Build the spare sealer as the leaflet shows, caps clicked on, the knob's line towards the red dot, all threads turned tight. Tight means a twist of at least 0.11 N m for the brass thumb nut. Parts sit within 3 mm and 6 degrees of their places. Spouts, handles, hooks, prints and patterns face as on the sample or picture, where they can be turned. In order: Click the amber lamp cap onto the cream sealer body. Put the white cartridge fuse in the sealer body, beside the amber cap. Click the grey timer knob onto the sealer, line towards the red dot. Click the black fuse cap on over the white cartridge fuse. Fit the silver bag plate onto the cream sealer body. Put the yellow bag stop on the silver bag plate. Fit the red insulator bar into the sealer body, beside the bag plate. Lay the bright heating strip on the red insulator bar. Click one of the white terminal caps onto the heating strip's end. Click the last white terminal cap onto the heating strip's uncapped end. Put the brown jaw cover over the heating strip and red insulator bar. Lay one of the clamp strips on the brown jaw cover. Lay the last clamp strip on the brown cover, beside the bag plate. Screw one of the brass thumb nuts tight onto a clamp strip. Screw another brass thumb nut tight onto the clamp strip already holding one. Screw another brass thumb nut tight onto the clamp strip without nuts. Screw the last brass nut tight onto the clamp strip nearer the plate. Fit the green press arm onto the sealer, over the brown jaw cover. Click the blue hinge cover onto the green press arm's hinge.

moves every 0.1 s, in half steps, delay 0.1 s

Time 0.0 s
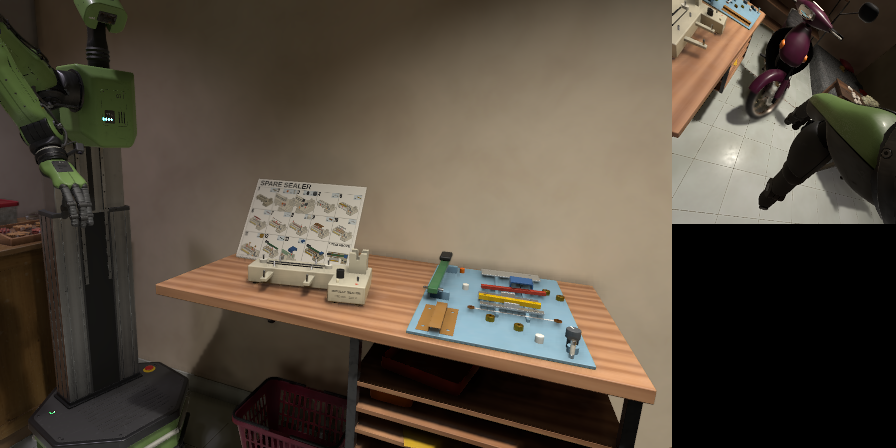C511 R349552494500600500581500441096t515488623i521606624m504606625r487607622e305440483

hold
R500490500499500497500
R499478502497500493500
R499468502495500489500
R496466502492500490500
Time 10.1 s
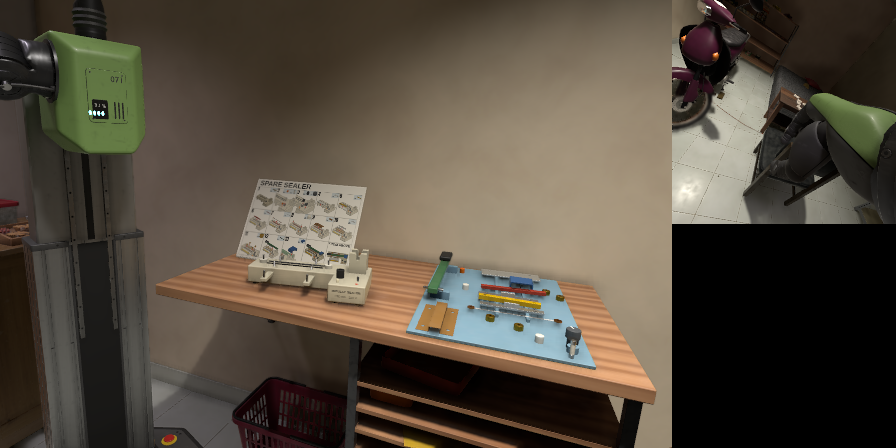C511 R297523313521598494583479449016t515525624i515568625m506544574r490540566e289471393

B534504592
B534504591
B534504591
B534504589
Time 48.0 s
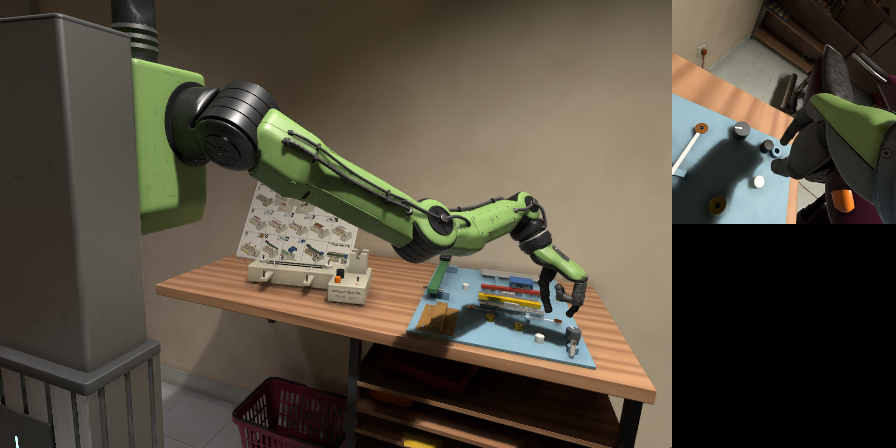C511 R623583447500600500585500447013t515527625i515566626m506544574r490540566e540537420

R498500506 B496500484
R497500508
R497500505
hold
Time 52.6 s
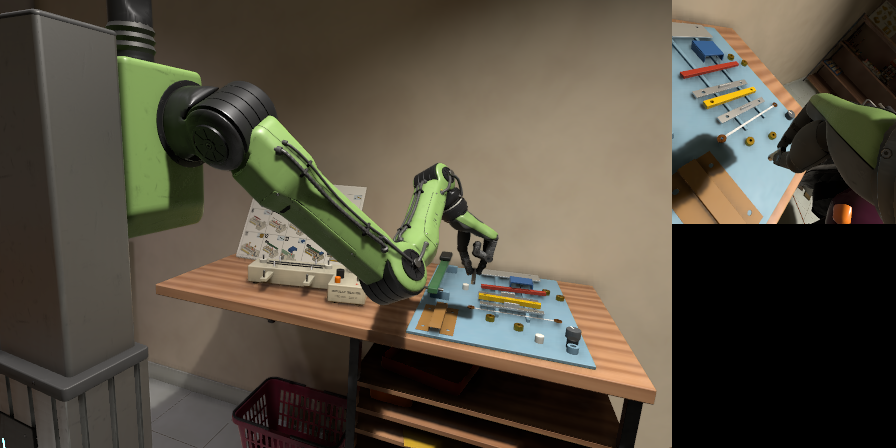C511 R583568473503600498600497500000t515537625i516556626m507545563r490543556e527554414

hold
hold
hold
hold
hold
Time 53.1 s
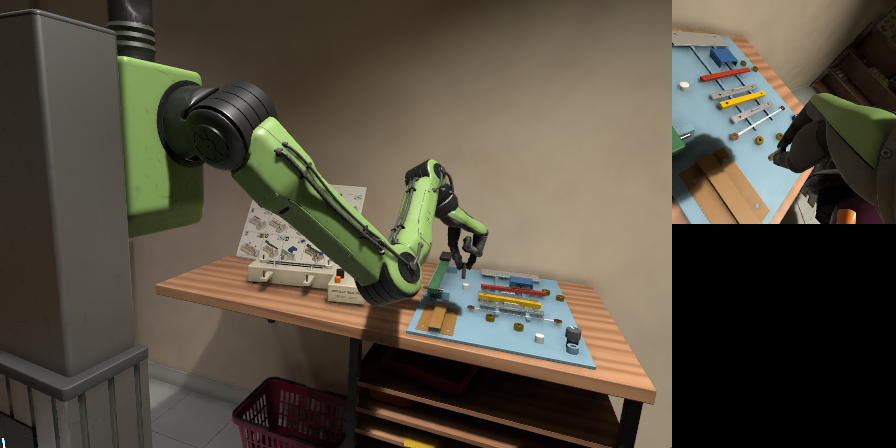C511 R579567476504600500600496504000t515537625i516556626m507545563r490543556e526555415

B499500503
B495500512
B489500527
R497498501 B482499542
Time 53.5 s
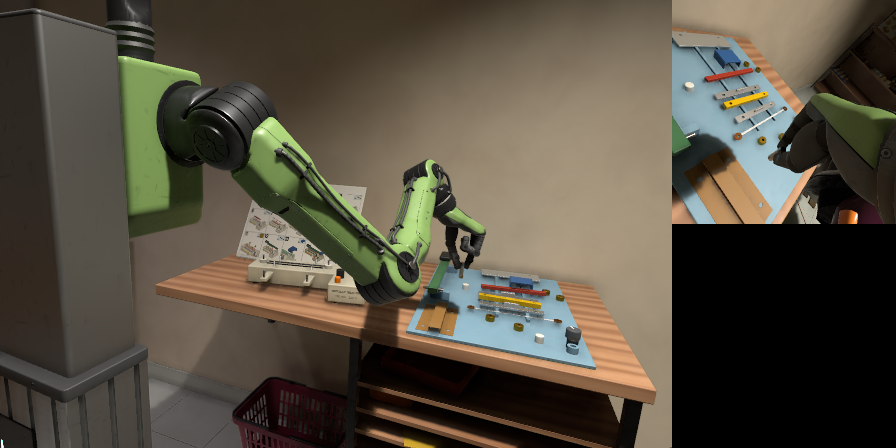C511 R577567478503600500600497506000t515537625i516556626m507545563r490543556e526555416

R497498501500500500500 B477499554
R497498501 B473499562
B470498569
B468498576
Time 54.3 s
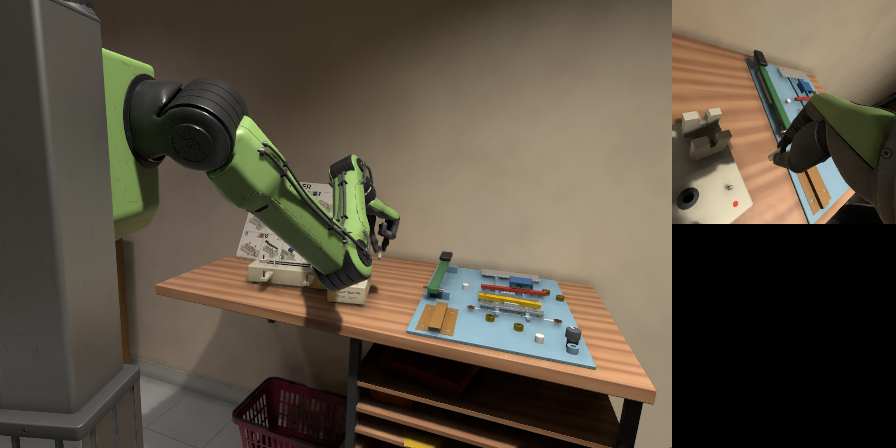C511 R531567509503600501590497544000t515537625i516556626m507545563r490543556e508555432

B476498558
R502502501 B480499546
B485499533
B491499520
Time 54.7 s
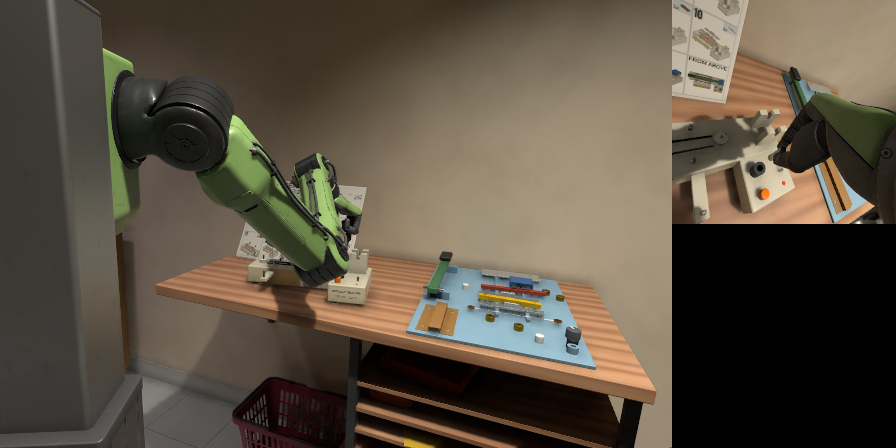C511 R509567516503600501582497557000t515537625i516556626m507545563r490543556e497555437

hold
R502502501500502500500
hold
hold
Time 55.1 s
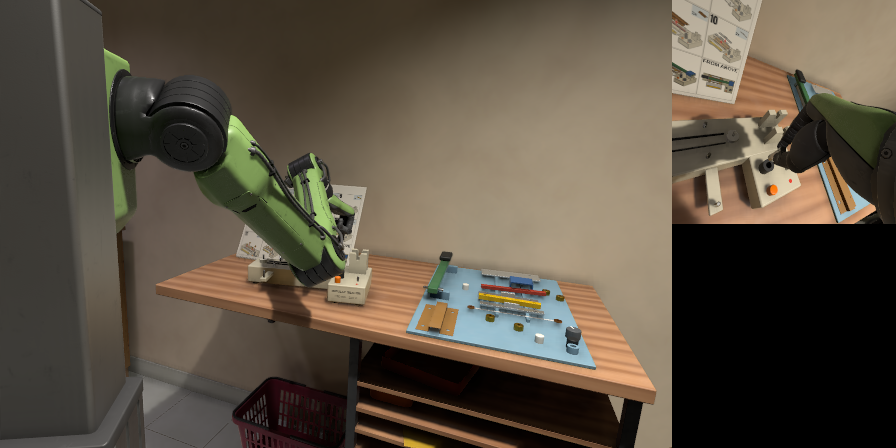C511 R506567517503600501581497558000t515537625i516556626m507545563r490543556e496555437

hold
R510508492499506502500
R519520489499512502500
R521532490499512502500
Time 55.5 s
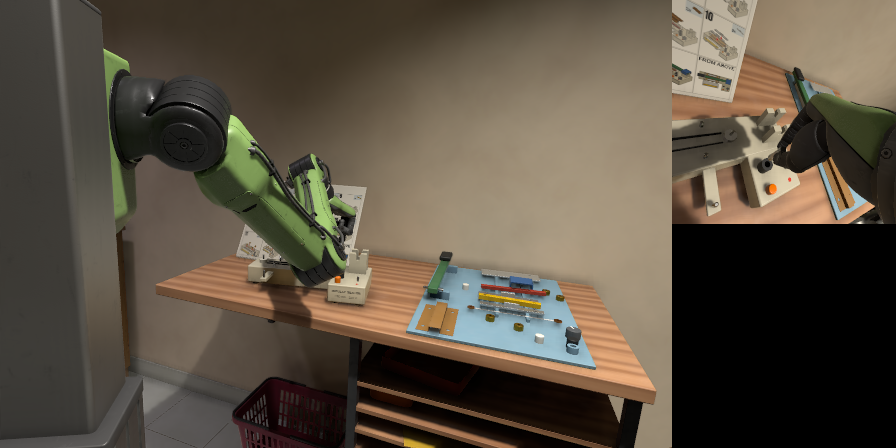C511 R508568516503600501583497556000t515537625i516556626m507545563r490543556e496555437

R513534494499508502500
R505530496
R498522499
R498512499
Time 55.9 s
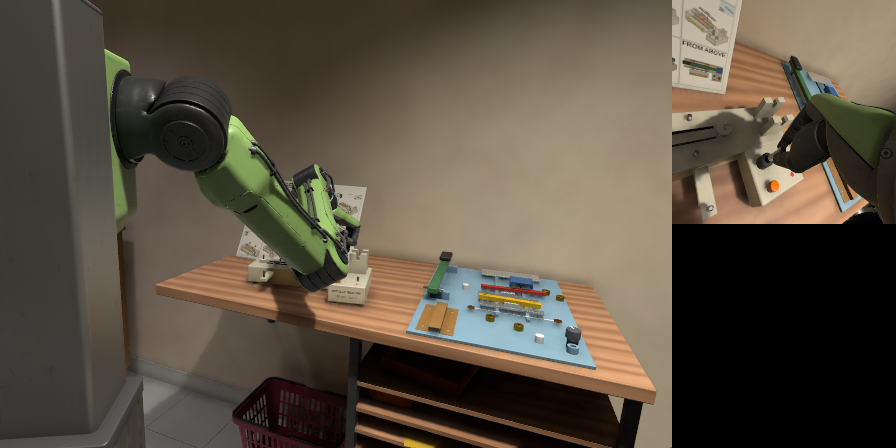C511 R510575515502600500585498552000t515537625i516556626m507545563r490543556e497557434

R500504500
hold
R500500500500500500500t503511497
hold
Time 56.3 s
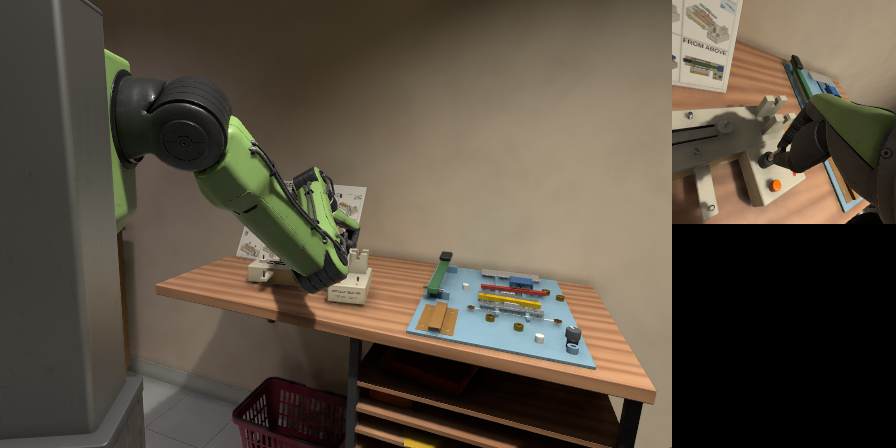C511 R510576515502600500585498552000t515537625i516556626m507545563r490543556e497557434

hold
hold
hold
hold
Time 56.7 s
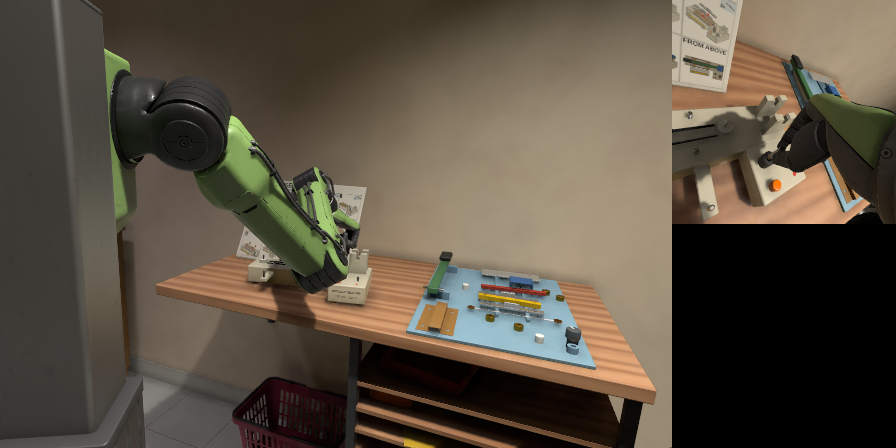C511 R510576515502600500585498552000t516537625i516556626m507545563r490543556e497557433

R500502500
hold
R500504500
R500506500
R500506500
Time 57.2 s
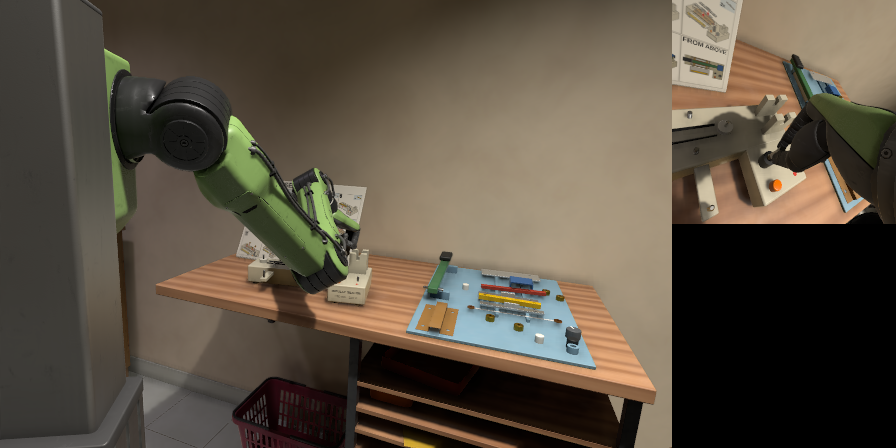C511 R510577515502600500585498552000t516537625i516556626m507545563r490543556e497557433

R500504500
Rt500511496
hold
hold
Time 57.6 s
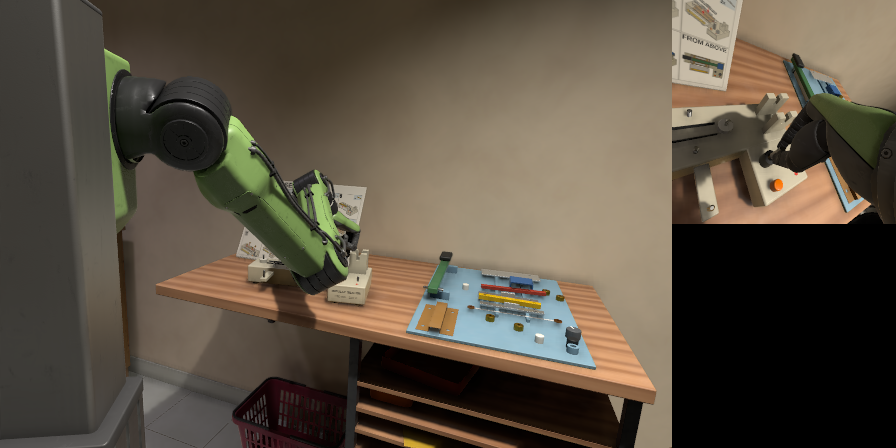C511 R510577515502600500585499552000t516537625i516556626m507545563r490543556e497558433

R500504500500498500500
R498508499
R498510499
R500510500
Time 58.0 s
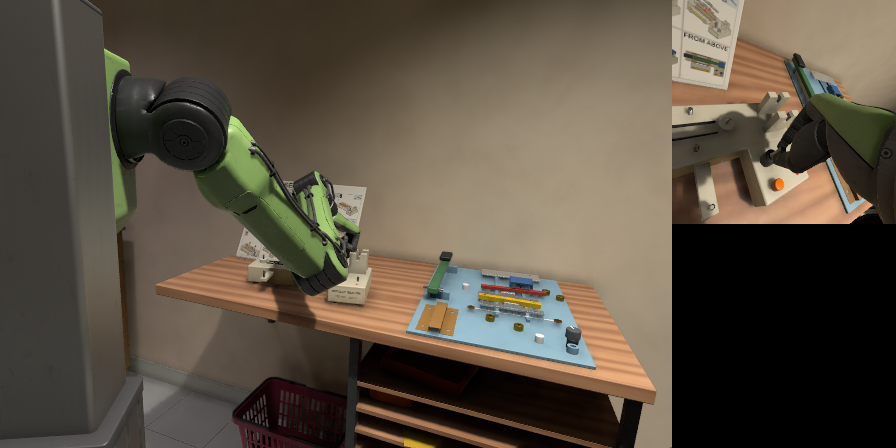C511 R510579515502600500585498553000t516537624i516556626m507545563r490543556e497558433

R500512500500498500500
R500512500
R498510499
R498508499
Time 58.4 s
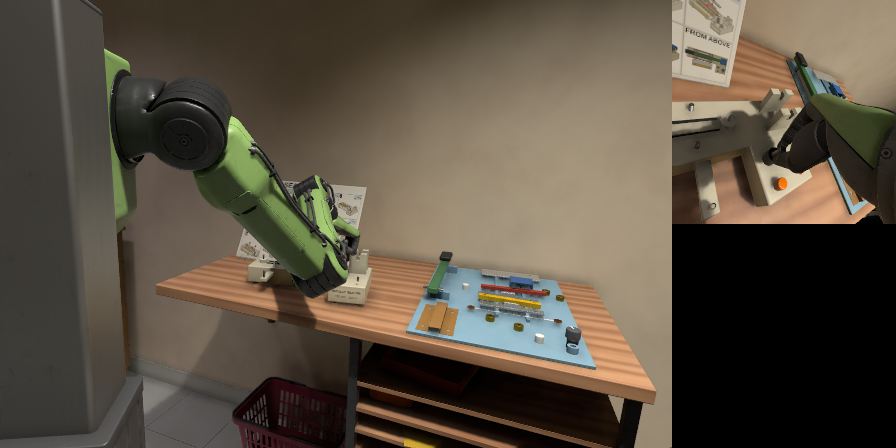C511 R510581515502600500584498554000t516537624i516556626m507545563r490543556e497559432

R500506500
hold
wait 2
Rt501505498i501495498
Rt501500500i500499500
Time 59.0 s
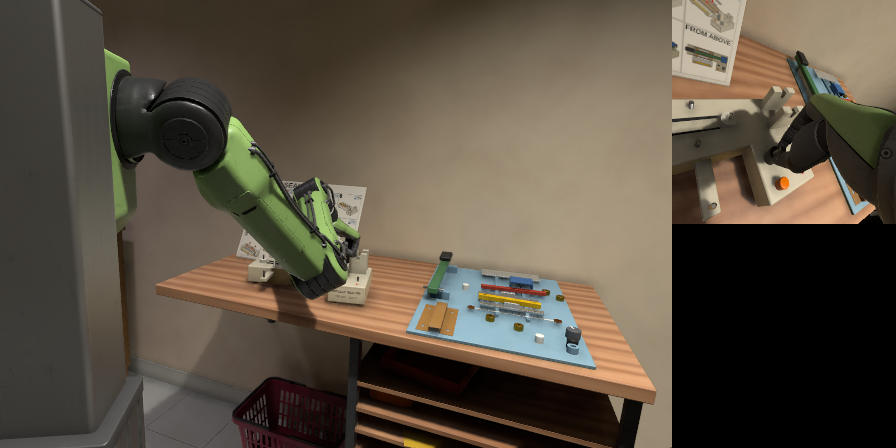C511 R510582515502600500584499554000t516537624i516556626m507545563r490543556e496559431

Rt500499500i500501500
Rt500498500i500503500
Rt500496500i500504500
Rt500496500
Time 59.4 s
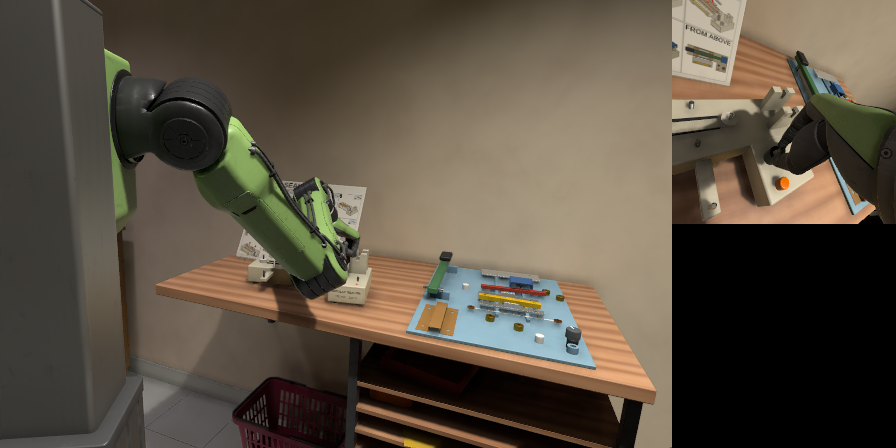C511 R510582515502600500584499554003t516534625i516559626m507545563r490543556e496559431

Ri499503500m500499503r500499503
Rm500498504r500498506
Rt499500500m500499507r500497506
Rm500500506r500499506
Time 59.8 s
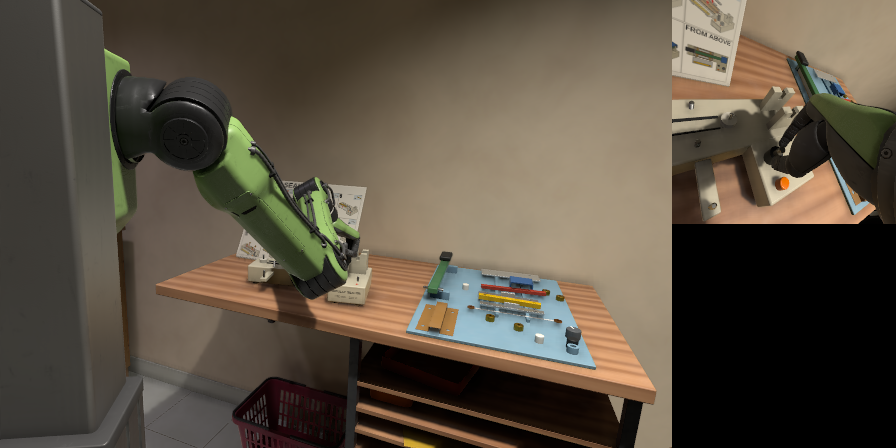C511 R510582515502600500584499554007t516531625i516562626m507543566r490541560e496559431

Rr500500504
Rm500499503r500500503
Rm500500502r500500502
Rm500500502
hold
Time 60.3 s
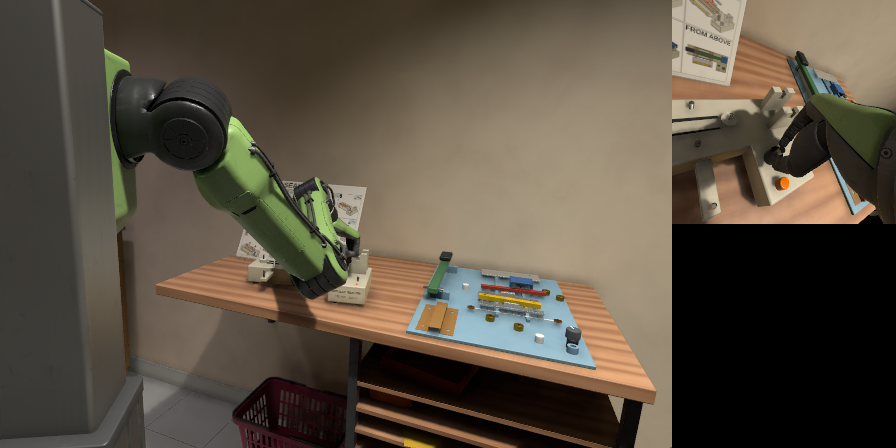C511 R510582515502600500584499554007t515531625i516563626m507543573r490540566e496559431

R498488499
R501464498499500497500
R501446498
R500442500499500497500
R500454500
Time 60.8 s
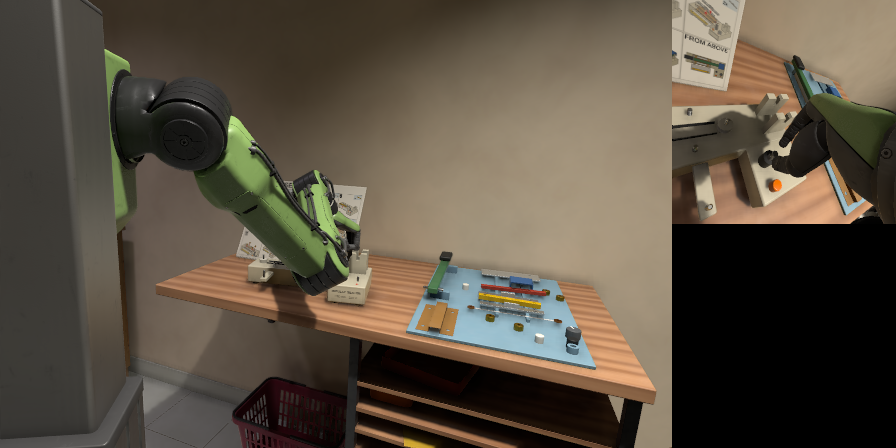C511 R510576514503600500584498554007t515531625i516563626m507543574r490540566e497557433

hold
hold
hold
hold
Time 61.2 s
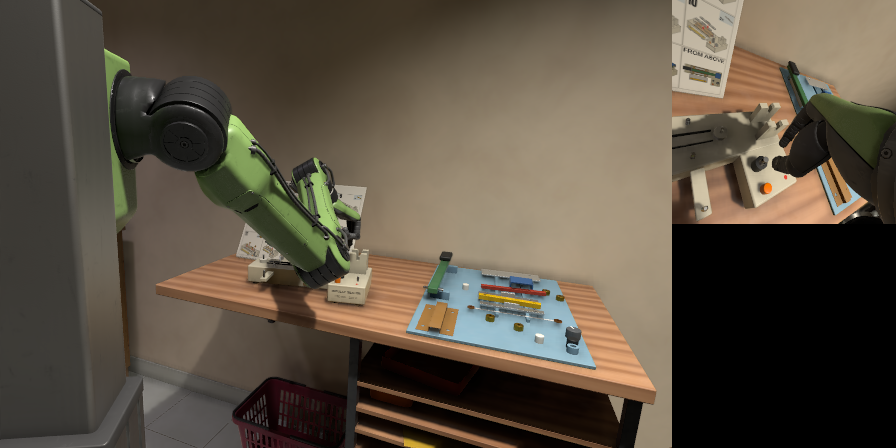C511 R510570514504600500584497553007t515531625i516563626m507543574r490540566e498555435

Rt500499500i500502500m499500501
Rt500490502i500513502m499501512
Rt500475502i501527502m498511533
Rt500464499i504535499m498540546
Rt500467497i507529497m500560537
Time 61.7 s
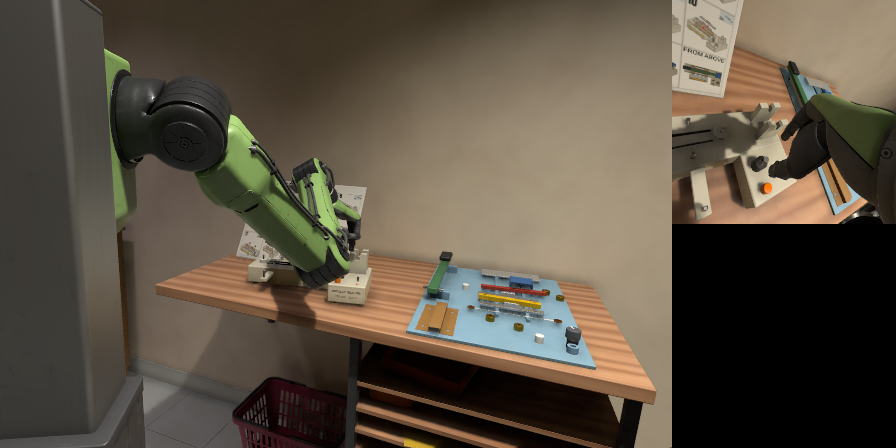C511 R510570514504600500584497553035t515515627i516583628m505548598r490540566e498555435

Ri507517496m502543517
Rm502527502
hold
hold
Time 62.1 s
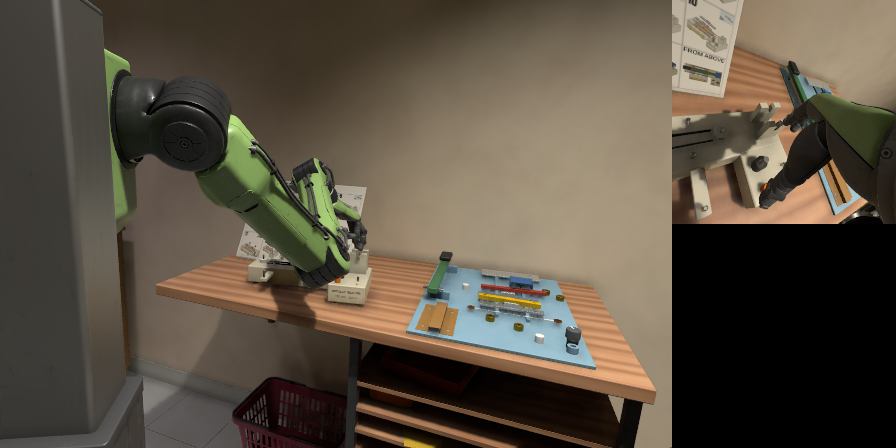C511 R510570514504600500584497553096t515489623i523602625m506602625r490540566e498555435

hold
hold
R515500491500510500500t500512501i500494500m500491500
R534502481499524502500t500516501i500490500m500487500
R554508473499536502500t500514501m500487501
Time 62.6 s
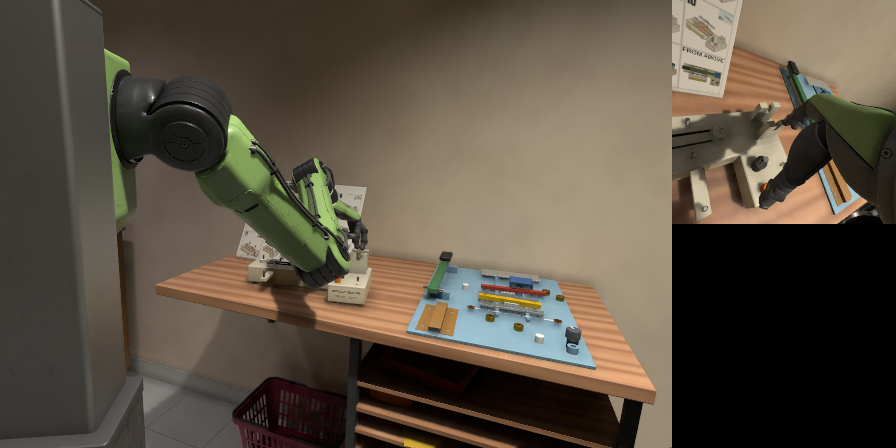C511 R511570514504600500586497552096t515491624i523601626m506604625r490540566e498555435

R569512468499544502500t500512500i500491499m500487500
R576520464497550501500t500513500i500490500m500488500
R579524463497552501500t500513500i500489500m500488500
R577528462497552501500t500504500i500489500m500490500
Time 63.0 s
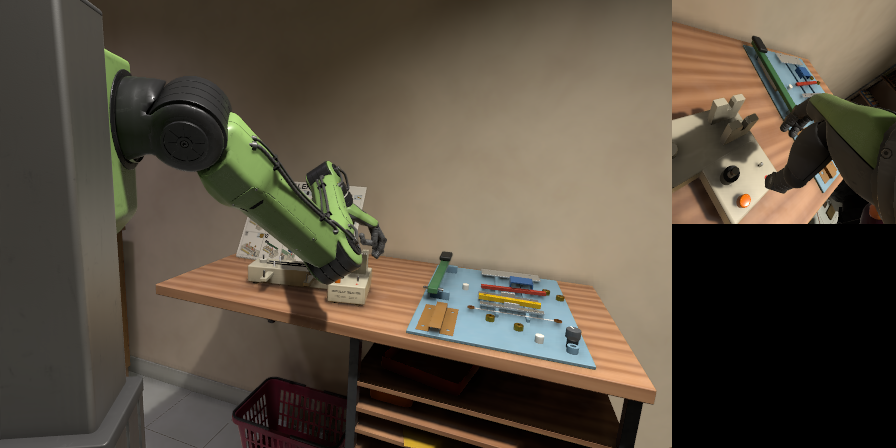C511 R524573508502600498597499524062t515509625i523587625m506586625r490540566e503552433

R577528462498552499500t500502500i500499500m500498500
R579526461499552497500i500498500m500497500
R578524458499552497500t500503500i500497500m500498500
R576526457499552497500t500501500i500498500m500498500
